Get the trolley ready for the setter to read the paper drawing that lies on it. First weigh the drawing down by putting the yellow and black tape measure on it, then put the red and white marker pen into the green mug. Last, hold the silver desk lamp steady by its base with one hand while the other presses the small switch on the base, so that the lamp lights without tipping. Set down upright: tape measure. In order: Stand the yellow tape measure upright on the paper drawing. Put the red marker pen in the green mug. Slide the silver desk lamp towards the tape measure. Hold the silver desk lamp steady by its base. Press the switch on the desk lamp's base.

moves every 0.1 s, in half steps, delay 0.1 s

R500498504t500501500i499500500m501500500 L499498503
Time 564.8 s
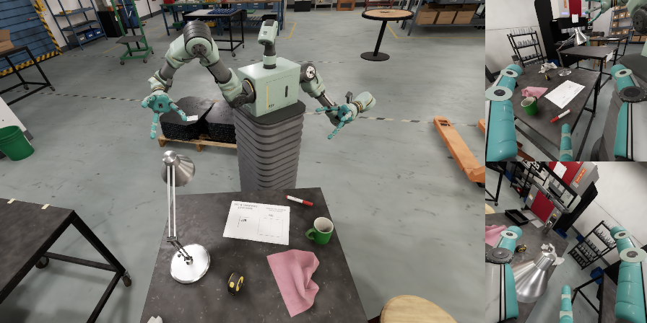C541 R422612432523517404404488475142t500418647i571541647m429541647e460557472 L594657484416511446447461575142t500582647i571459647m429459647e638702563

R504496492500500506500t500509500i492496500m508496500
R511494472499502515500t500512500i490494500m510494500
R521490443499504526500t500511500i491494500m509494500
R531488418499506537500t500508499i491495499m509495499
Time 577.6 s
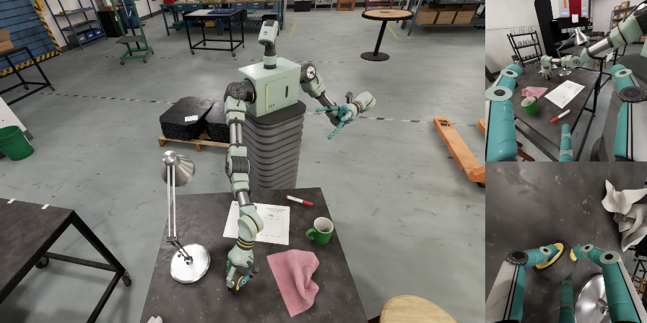C541 R479732339469580449405470510028t500476646i516509644m481513645e485679439 L594657484416511446447461575142t500582647i571459647m429459647e638702564

R500458511t500521490i480489488m523482485e492502501
R500462511t500524487i477487485m526480481e494500500
Rt500527485i474485482m529478478
R500484506t500528484i473484480m531477476
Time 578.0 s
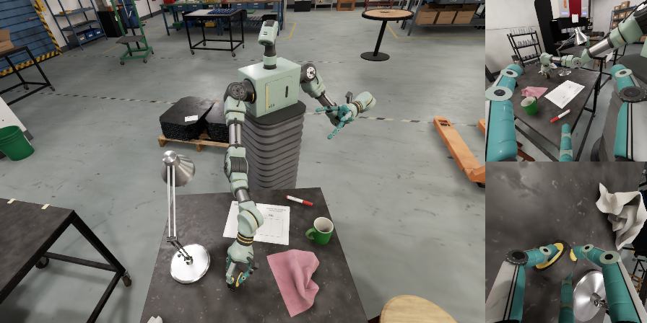C541 R480726340469580449405470510028t500476646i516509644m481513645e483681440 L594657484416511446447461575142t500582647i571459647m429459647e638702563

hold
Ri474484481
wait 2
Rm530476476
hold
R500492504
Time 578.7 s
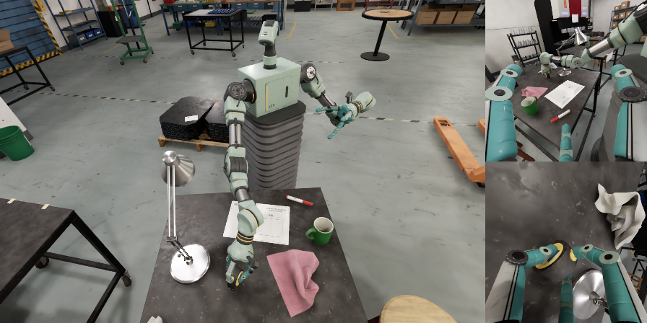C541 R479726340469580449405470510027t500476645i516509643m481513645e483681440 L594657484416511446447461575142t500582647i571459647m429459647e638702563

hold
hold
hold
R499494515500496500500i475485482m530475476 Lt500496500i496502500m504502500
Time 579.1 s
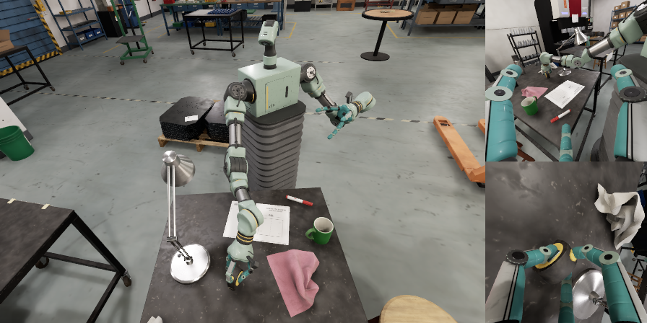C541 R479726340469580449405470510027t500476645i515509643m480512645e483681440 L594657484416511446447461575142t500582647i571459647m429459647e638702564

R500494528500490500500 Lt500488500i489506500m511506500
R498496552500480500500 Lt500488500i490506500m510506500
R499496573500472500500 Lt500490500i491506500m509506500
R497496595500462500500 Lt500493500i491506500m509506500
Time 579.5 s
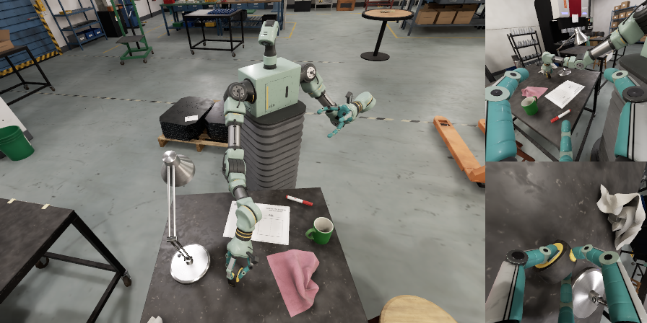C541 R480725345473580447405470504027t500476645i515509643m480512645e481686443 L594657484416511446447461575125t500570647i561465647m439465647e638702563

R496494610500456500500e425584592 Lt500495500i490506500m510506500
R495494619500452500500e417574597 Lt500495500i490505500m510505500
R498496622500450500500t500529483i476485483m530475475e414560596 Lt500494500i490505500m510505500
R498496622500450500500e413548594 Lt500493500i490505500m510505500
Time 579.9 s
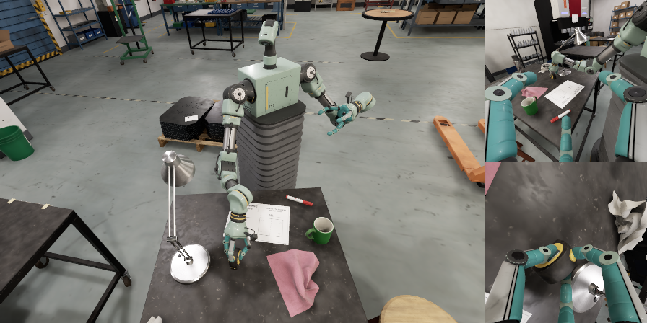C541 R479725362486580441407470481027t500476645i515509643m480512645e469700458 L594657484416511446447461575103t500563647i550471647m450471647e638702564

R498496622500450500500e413536592 Lt500492500i490506500m510506500
R498496622500450500500e410524591 Lt500492500i490506500m510506500
R498498622502450499500i477485484 Lt500491500i490506500m510506500
R498498620502450499500 Lt500491500i490506500m510506500
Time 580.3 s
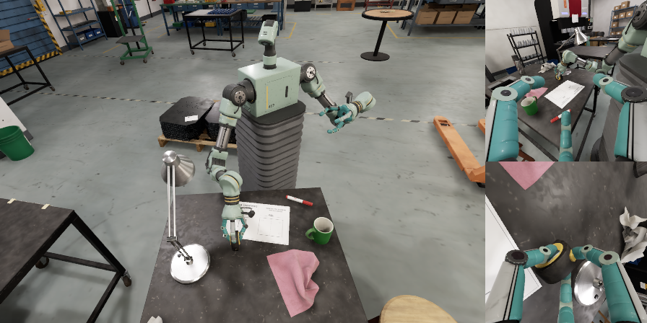C541 R479725381503579439416469456027t500476645i515509643m480511645e454707474 L594657484416511446447461575079t500554647i539478647m461478647e638702563

R497498618502450499500 Lt500491500i491506500m509506500
R498502614501454497500 L497504499501502497500t500488500i495503500m505503500
R499508605501458497500 L495514491504502492500t500488500i496502500m504502500
R500518587499466498500i478485484 L490530480506504483500i499501500m501501500
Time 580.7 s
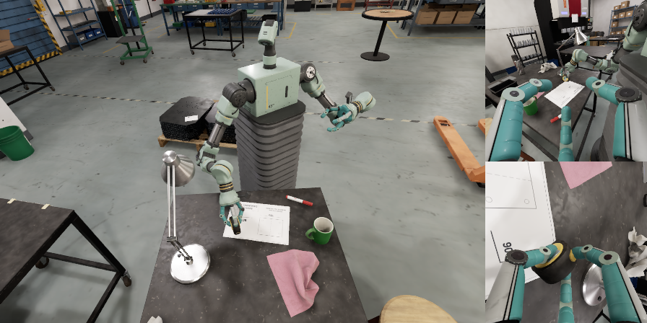C541 R480726400519580443431470434027t500476645i515509643m480511645e440707489 L594658484416512447447461575057t500541647i529483647m471483647e638702563

R501526566500476500500 L484544470510508475500t500493498i488507496m512507496
R501530542500486500500 L480560458515510467500t500496500i499500500m501500500
R501530525 L476570451518512461500t500492498i492504497m508504497
R500522513i479485485m530475475 L473576446519512459500t500499500i505497501m495497501
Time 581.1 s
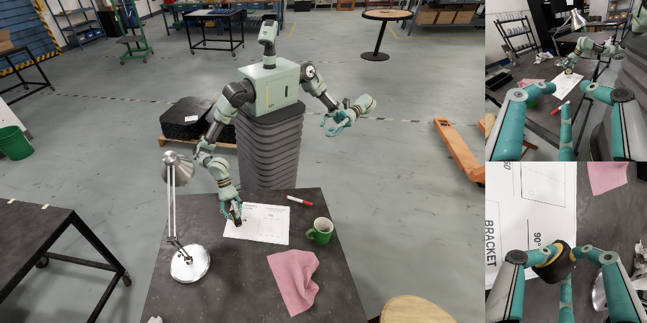C541 R480730411527579446440470426027t500476645i515509643m480511645e433707501 L591666478417527452445464575042t500533646i524486646m476486646e641698560

R498514507t500523489i484488490m524480483 L472580447518512457500i504498501m496498501e519458431
R499506503t500508497i494496497m509492496 L472580447518512457500t500503501e510458424
Rt500499500i500501500m499500500 L472580447518512457500t500501501e504458418
R499498503t500498500i501501500m498501500 L471578445520514456500e500456413
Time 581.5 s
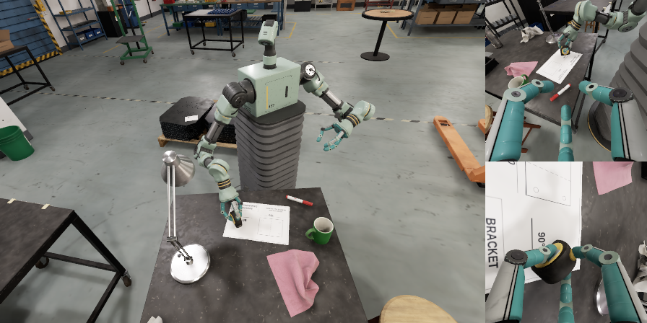C541 R480733412527579446441470425029t500474646i516509644m479512645e434708504 L586680469423551462443469576047t500532646i527484646m473484646e645691549

Rt500498500i502502500m497501500 L469578445520514456500
Rt500497500i503502500m497501500 L469578445520514456500
Rt500490500i513507501m491505500 L469578445518512457500
Rt500491500i513507502m489506500 L471580445518512457500
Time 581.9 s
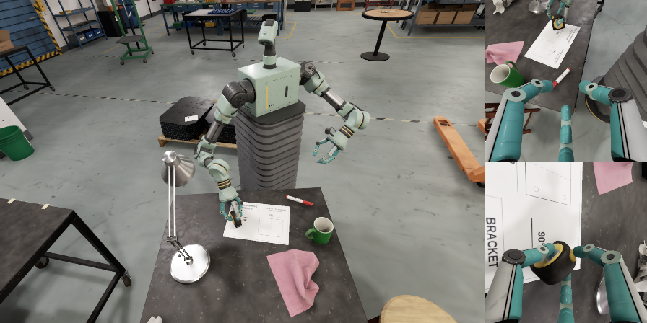C541 R480733412527580446441470425036t500471646i518511644m476513646e434708504 L582694460435572475442474577047t500532647i527484647m473484647e644684535

R500496504t500497500i508505502m496503501 L469580445518512457500
R498490507t500498500i507504501m496503500 L469580445518512457500
R497480514m499501501 L469580445518512457500e435462400
R489462523 L469580445518514457500e423464401
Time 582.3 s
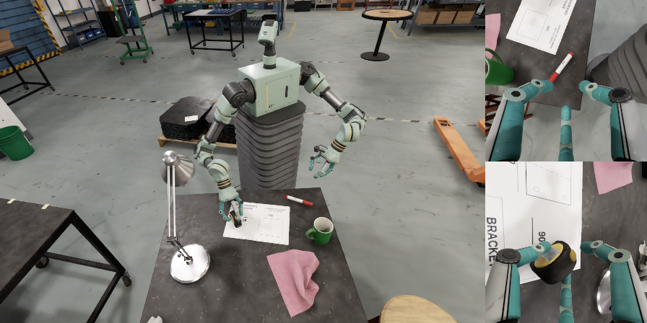C541 R480733412527580446441470425055t500464646i530517646m468518646e434708504 L577709451453587488442480579047t500532647i527484647m473484647e638677519

R485446533t500499500 L469580445518514457500
R482436539 L469580450516514458500e408458408
R481436541 L473580455516512462500e405462418
R485446535 L479576465512508468500e414472436
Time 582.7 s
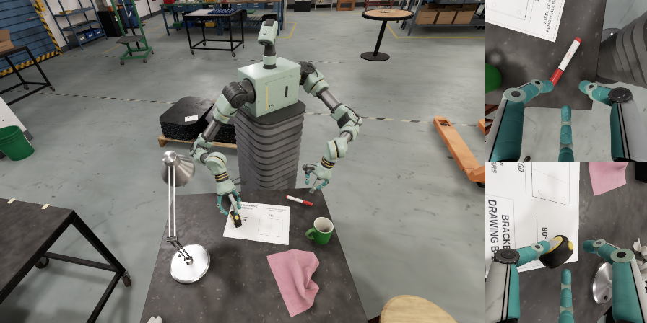C541 R477725417527579446440470426059t500463646i532519646m467519647e429705505 L572723442474597501445485582047t500532647i527484647m473484647e625671504

R490460525 L483568477507506478500e429484454
R497476514 L489552487503502486500
L494536496
R502494506 L498520501499500498500
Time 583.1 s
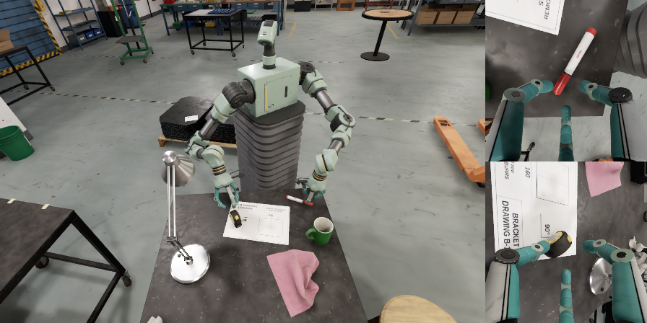C541 R475719420527579446440470425059t500463646i532519646m467519647e424701506 L570734437487599506446488583047t500532647i527484647m473484647e613667495

hold
hold
L500498504
hold
hold
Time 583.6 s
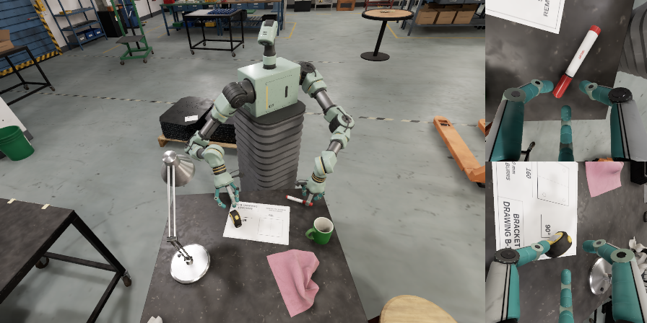C541 R475719420527580446441470425059t500463646i532519646m467519647e423700506 L570736437487599506446488583047t500532647i527484647m473484647e612668495

hold
hold
R501498502 L502494506
hold
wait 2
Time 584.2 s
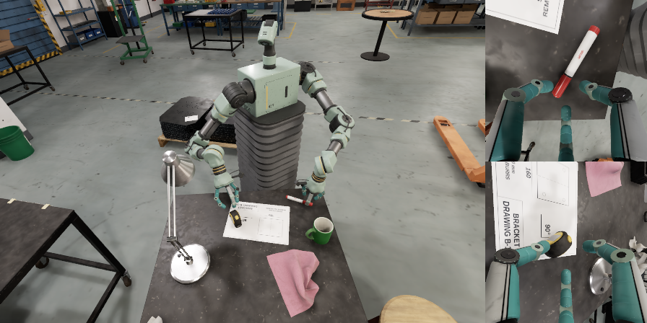C541 R475719420527580446441470425059t500463646i532519646m467519647e423700506 L570736438487599506446488583047t500532647i527484647m473484647e612668495

hold
L500502504t500498499i497501499m503501499
L500508504t500494498i493504498m507504498
L498518505500498500500t500499500i499501500m501501500
L497524503t500497499i496502499m504502499
L495526504t500500501i501499501m499500501
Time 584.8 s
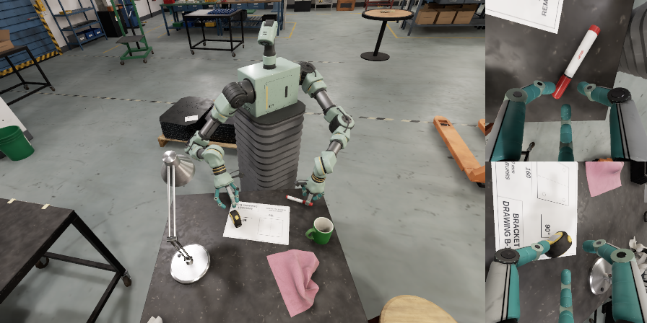C541 R475719420527580446441470425059t500463646i532519646m467519647e423700506 L570737438487599506445488583039t500528645i523487645m477486645e612669495

L497524503t500499500i498501500m502501500
L498520505t500496499i494504498m506503498
L498512505t500499500i499501500m501500500
R501496502 L499506503t500501501i502499501m498499501
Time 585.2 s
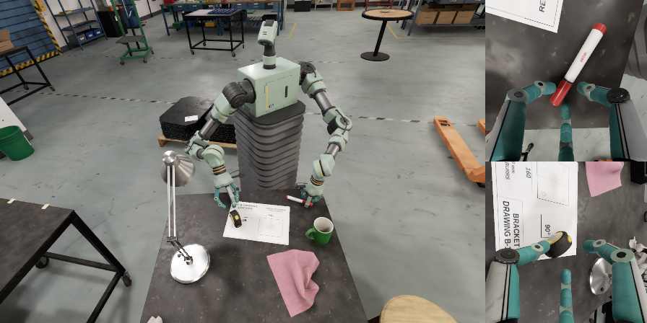C541 R475719420527580446441470425059t500463646i532519646m467519647e423700506 L569742438487599506445488583036t500527646i522487646m478487646e610671495

hold
hold
Lt500496500i497502500m501500501
Lt500495500i496502500m502501501
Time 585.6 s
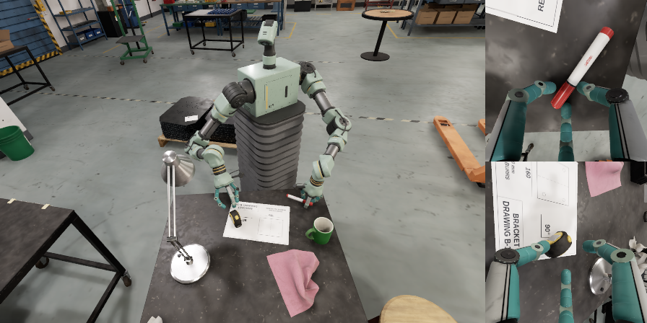C541 R475719420527580446441470425059t500463646i532519646m467519647e423700506 L569743438487599506445488583037t500528647i523487646m479488645e610672495

Lt500495500
Lt500495500i496502500m503501501
Lt500495500i496502500m503501501
Lt500495500i500501500m503501501
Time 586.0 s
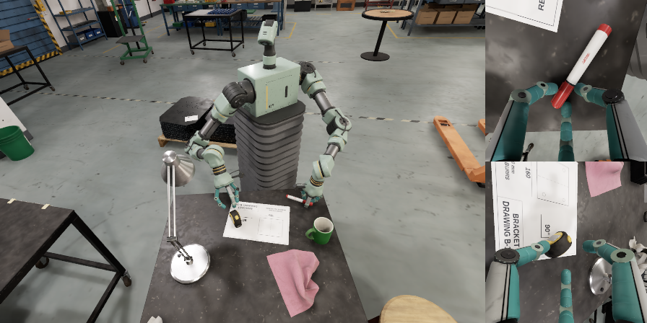C541 R475719420527580446441470425059t500463646i532519646m467519647e423700506 L569743438488599506445488583029t500523647i520488647m481489646e610672495

L500500504t500498499i497502499m501500500
Lt500496497i492505496m505502497
Lt500494497i488507494m508504496
L501494504
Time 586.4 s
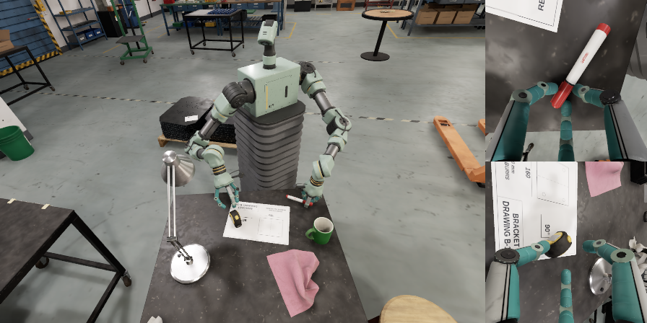C541 R475719420527580446441470425059t500463646i532519646m467519647e423700506 L569743438488599506445488583026t500520646i520489647m483490646e610672495

L501484504m507502498
L501464504m506499498
L501448502
L501444502t500496498i493504497m505501498
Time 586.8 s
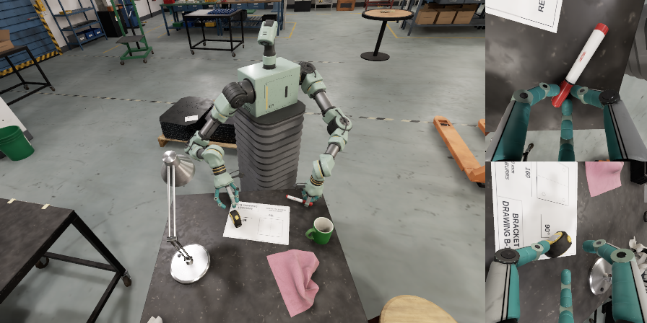C541 R475719420527580446441470425059t500463646i532519646m467519647e423700506 L569741438487599506445488583017t500516645i516491645m486494644e611671495

L501452504t500497499
L501468504
Lt500498500i497502499
Lt500503503i505497504m495498504
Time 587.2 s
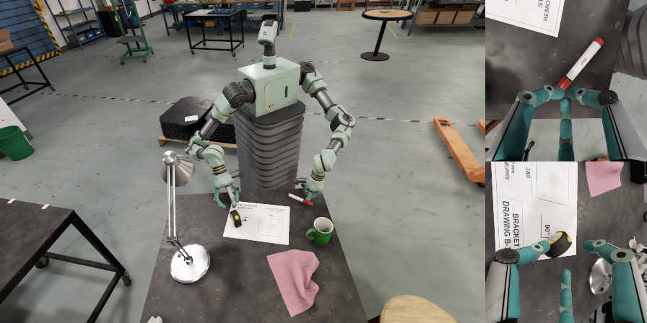C541 R475719420527580446441470425059t500463646i532519646m467519647e423700506 L569733438487599506445488583007t500512644i510494642m490494642e613666494

Lt500501503i503498504m497498504
Lt500500503m498499504
Lt500497501i499501502m502501502
Lt500495500i497502501m504502500
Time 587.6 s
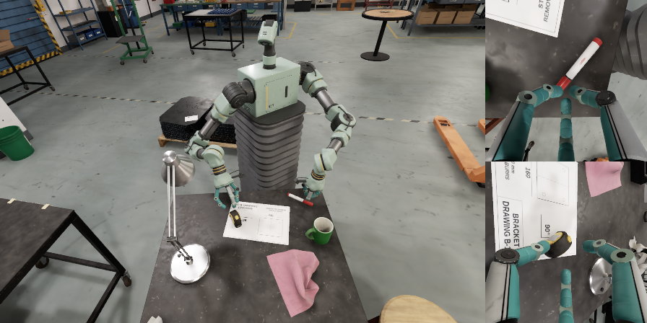C541 R475719420527580446441470425059t500463646i532519646m467519647e423700506 L569733438487599506445488583013t500514647i513493646m487493646e613666494

Lt500494500i496502501m505503500
Lt500495500i495503500m505503500
Lt500503500i502499500m498499500
Lt500515499i510494499m489494499
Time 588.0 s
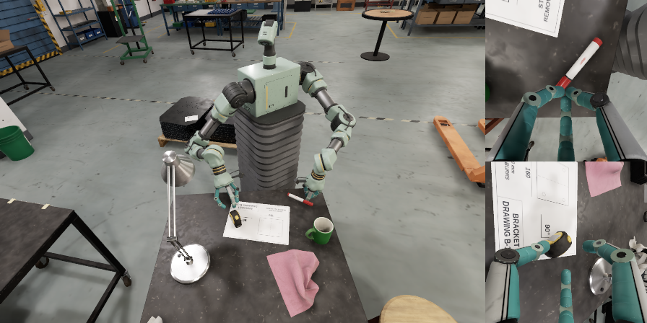C541 R475719420527580446441470425059t500463646i532519646m467519647e423700506 L569733438487599506445488583003t500508647i509495647m491495647e613666494

L501498504499502498500t500521499i518490499m482489499
L501502504499504498500t500519500i516491500m483490500
L501504504497506497500
L501506502497508497500
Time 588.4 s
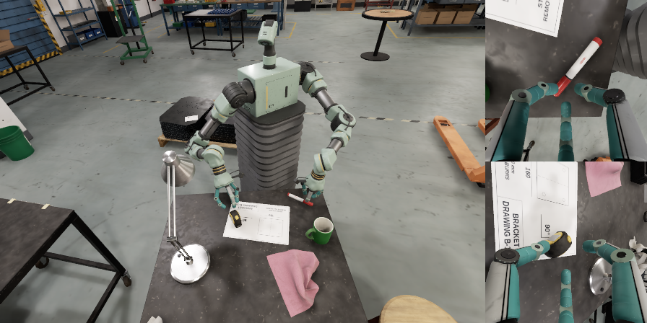C541 R475719420527580446441470425059t500463646i532519646m467519647e423700506 L569733438488599506446488583036t500526646i522487646m478487646e613666494

L501506504496508495500t500502500
L503506503498508494500
L503504503498508494500
L503504501496510495500
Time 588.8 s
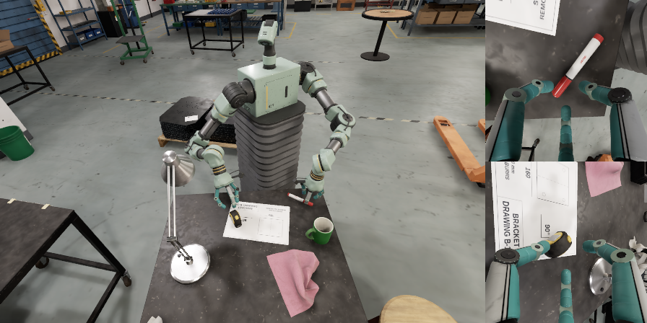C541 R475719420527580446441470425059t500463646i532519646m467519647e423700506 L569735438491599505449491585047t500531647i527485647m473484647e613666494

L501504502496510495500
L501506504496510495500
L501508504499508496500t500499500m501501500
L501514504499506496500
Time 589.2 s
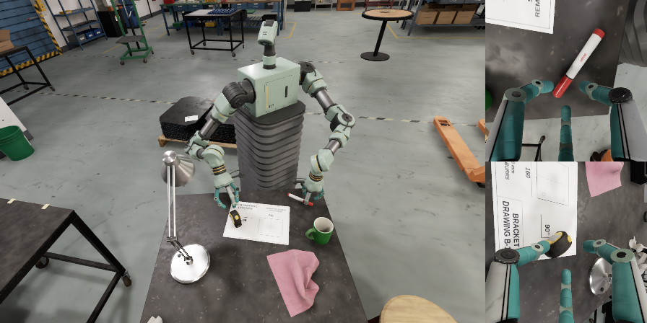C541 R475719420527580446441470425059t500463646i532519646m467519647e423700506 L569736438494600504453494588047t500532647i527485647m472484647e612666494

L500522504499504498500t500498500i499501500m502501500
L500528504497504499500t500496499i495503499m504502499
L500530504t500499500i499501500m501501500
L499526503
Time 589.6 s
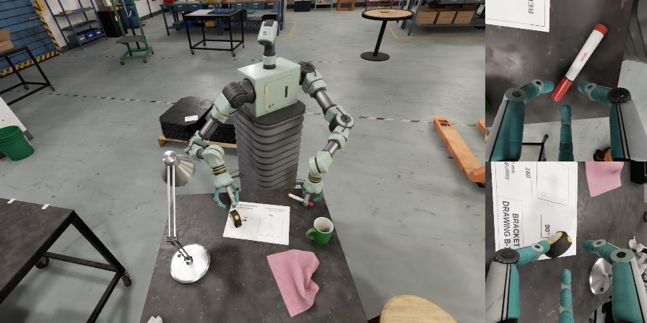C541 R475719420527580446441470425059t500463646i532519646m467519647e423700506 L570739438495600503456495590043t500530646i526485647m474485646e611667494

L500518504500500500500i501499500
hold
L501502504
hold
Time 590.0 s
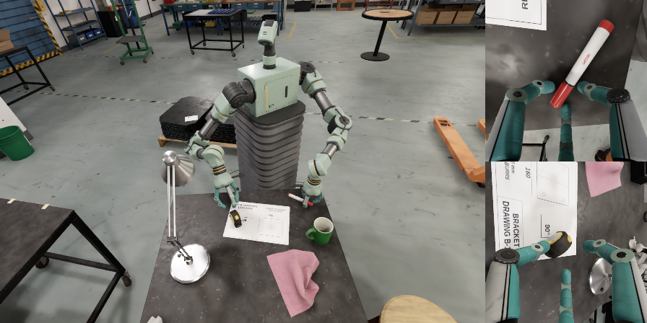C541 R475719420527580446441470425059t500463646i532519646m467519647e423700506 L569743438496600503457496590042t500529647i525485646m475486646e610669494

Lt500495500i496502500m503502500
Lm503502501
Lt500495500i496502500
Lt500495500i496502500m503502501
Lt500495500i496502500m504502500
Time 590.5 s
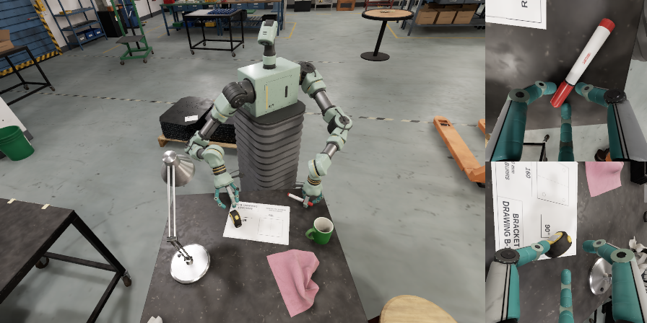C541 R475719420527580446441470425059t500463646i532519646m467519647e423700506 L570743438496600503457496590035t500525647i522487646m477487646e610669494

Lt500495500i496502500m504502500
Lt500495500i496503500m504502500
Lt500501500i500501500
Li501500500m504502501
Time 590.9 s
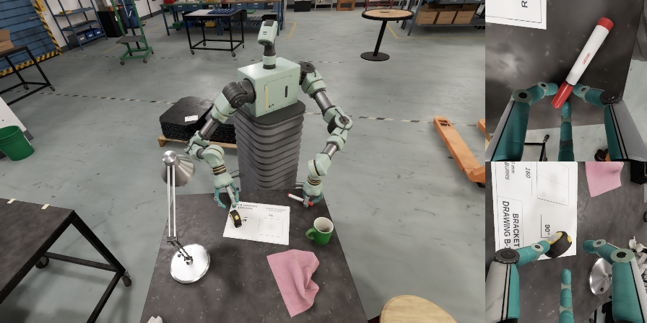C541 R475719420527580446441470425059t500463646i532519646m467519647e423700506 L570743438496600503457496590028t500520647i519488647m480489646e610669494

Lm504502500
Lm504502500
Lm505502500
Lt500498499i497501499m501500499
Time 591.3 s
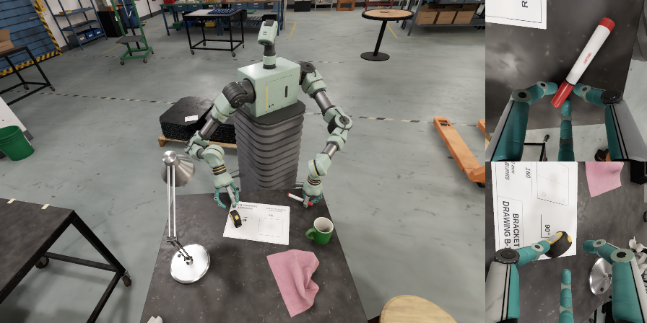C541 R475719420527580446441470425059t500463646i532519646m467519647e423700506 L570743438496600503457496590028t500522647i521488647m483491647e610669494

Lt500495498i493504497m505502497
Lt500492497i489506495m508504495
Li489507495m509505496
hold
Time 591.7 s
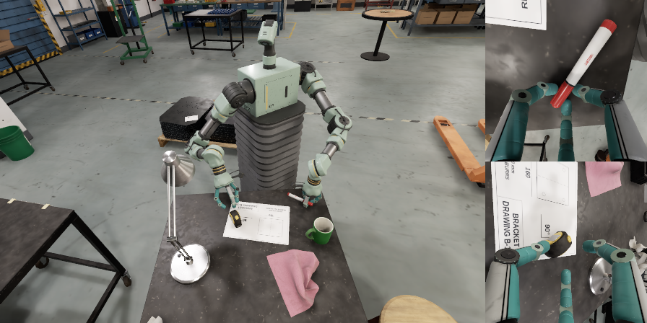C541 R475719420527580446441470425059t500463646i532519646m467519647e423700506 L569743438496600503457496590021t500518646i518489646m486493645e610670495

L501494504m506501498
L501490504m504498499
L501480502
L501468502m504497499
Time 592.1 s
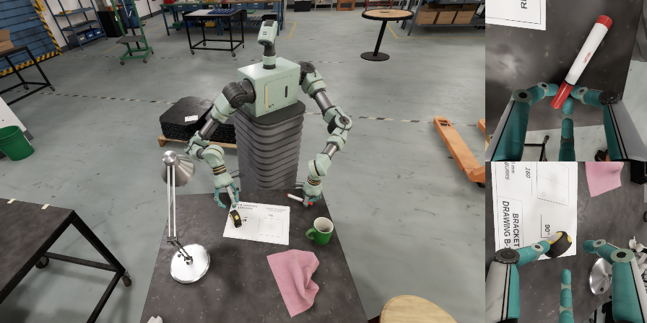C541 R475719420527580446441470425059t500463646i532519646m467519647e423700506 L569743438495600503457495590017t500516645i518489646m488497643e610669495

L499454503
L500450504m505497499
L500454504t500497499i494504498m504501499
L501466502
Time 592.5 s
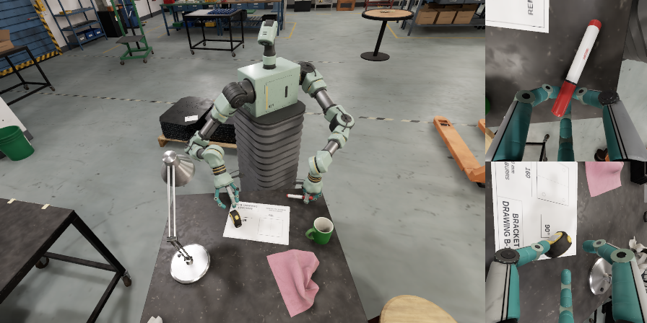C541 R475719420527580446441470425059t500463646i532519646m467519647e423700506 L569737438496600503457496590009t500514644i511494643m492494643e612666494

Li498501500m502503499
Lt500504503i505497504m494498504
Lt500502503i503498504m497499504
Lt500500503i502499504
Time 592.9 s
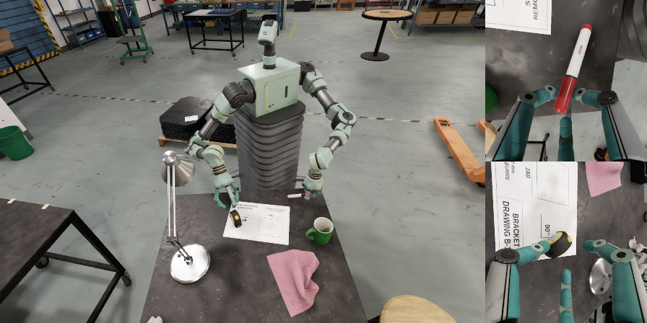C541 R475719420527580446441470425059t500463646i532519646m467519647e423700506 L569733438495600503457496590005t500513644i510495643m493496643e613663493

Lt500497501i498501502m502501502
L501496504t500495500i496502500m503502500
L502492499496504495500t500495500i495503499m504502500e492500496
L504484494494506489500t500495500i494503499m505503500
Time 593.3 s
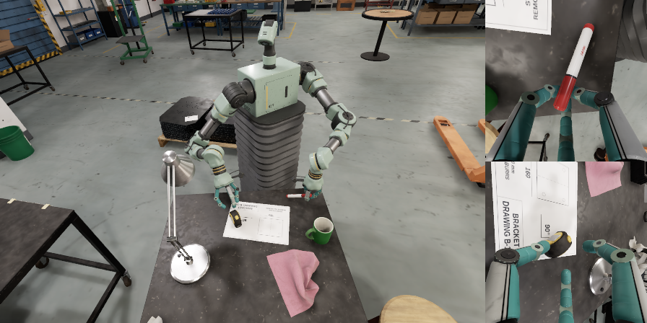C541 R475719420527580446441470425059t500463646i532519646m467519647e423700506 L569733438495600503457495590007t500512647i511494647m491495647e613663493

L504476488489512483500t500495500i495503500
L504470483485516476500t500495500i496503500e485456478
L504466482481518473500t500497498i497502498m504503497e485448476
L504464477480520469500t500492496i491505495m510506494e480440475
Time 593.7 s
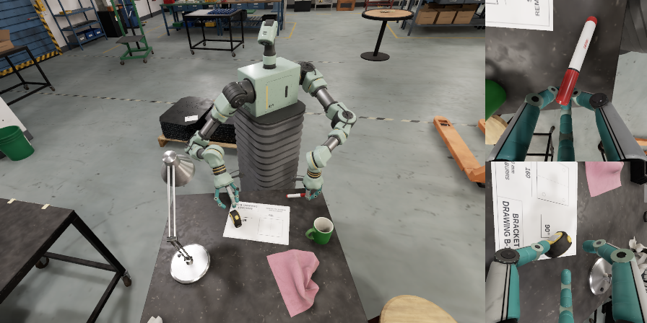C541 R475719420527580446441470425059t500463646i532519646m467519647e423700506 L570731436503600498461503592000t500508648i507496648m494496648e612661492

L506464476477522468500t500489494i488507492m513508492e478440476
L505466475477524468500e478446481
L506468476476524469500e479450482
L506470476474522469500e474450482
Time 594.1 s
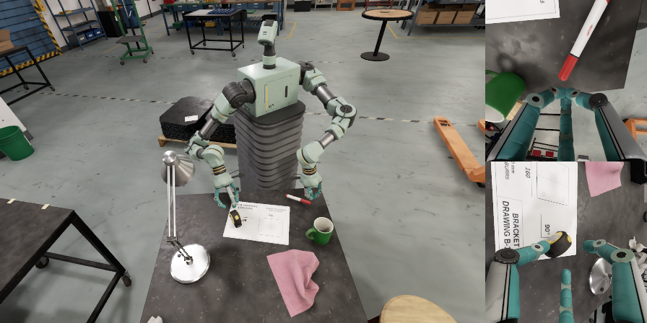C541 R475719420527580446441470425059t500463646i532519646m467519647e423700506 L571725431520597484475520595000t500507647i506496647m495497647e609651488

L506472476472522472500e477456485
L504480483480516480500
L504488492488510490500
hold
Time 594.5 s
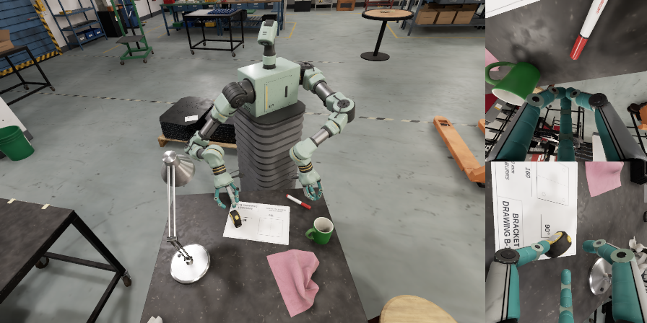C541 R475719420527580446441470425059t500463646i532519646m467519647e423700506 L573721427532589468491537593000t500507647i506496647m495497647e606643486

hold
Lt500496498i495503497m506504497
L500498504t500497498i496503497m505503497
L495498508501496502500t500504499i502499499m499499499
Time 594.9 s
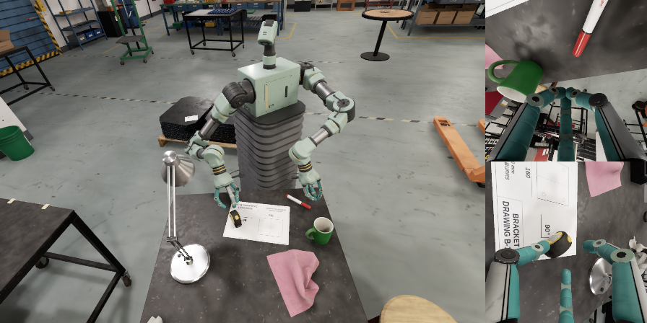C541 R475719420527580446441470425059t500463646i532519646m467519647e423700506 L573721426533588465493539592000t500507647i507496647m494496648e606643485

L488500513502492506500t500515500i512493500m487492500
L478504521504484511500t500518499i518490500m481488499
L470508528508476516500t500518500i517490500m482489500
L460512536510468520500m489494500
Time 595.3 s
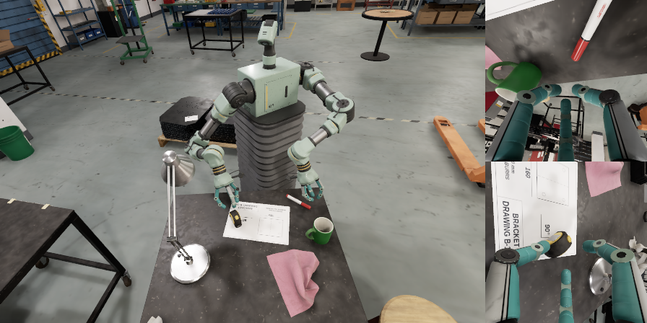C541 R475719420527580446441470425059t500463646i532519646m467519647e423700506 L570721428532589468487537592027t500522646i518490647m482489647e606643485

L455514540511464524500i504497500
L450516544512460526500t500501500
L448516545512460526500
L449516547512460526500
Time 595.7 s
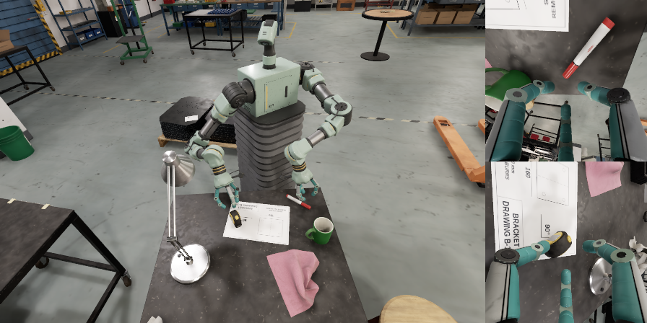C541 R475719420527580446441470425059t500463646i532519646m467519647e423700506 L563724434525595480464528589042t500529646i525485646m475485647e604647485

L449516547512460526500
L451516546512460526500e495548510
L451518546512460526500
L454520543512462526500
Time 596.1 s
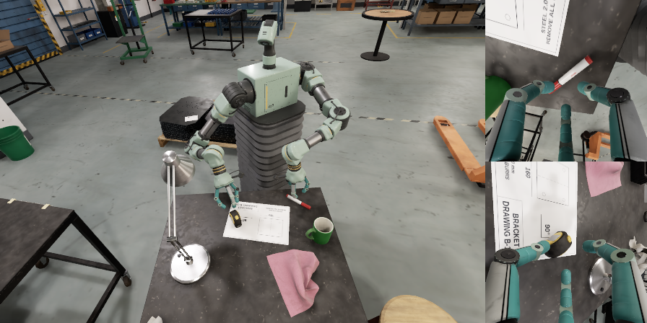C541 R475719420527580446441470425059t500463646i532519646m467519647e423700506 L554727442514599491441515580042t500529646i525485647m475485647e602653486

L457526539511466524500
L466532534509472518500
L476536526507480512500
L487534516503488507500
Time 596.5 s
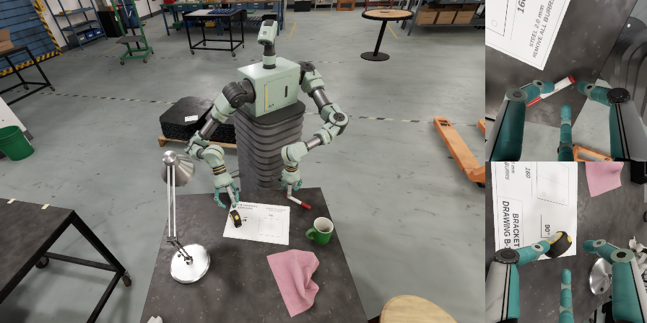C541 R475719420527580446441470425059t500463646i532519646m467519647e424700506 L547732448503600499426503567042t500529646i525485647m475485647e602661489

L495528508
hold
hold
hold
